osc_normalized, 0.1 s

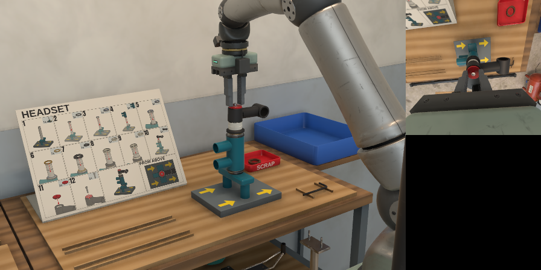R 589 -26 288, 0 0 -100, -2 -100 0, 25. Camera -395 664 581, 82 -49 -30, -52 -85 -3

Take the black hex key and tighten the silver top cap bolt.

[0.000, -0.004, 0.031, 0.000, 0.000, 0.145, 0.55]
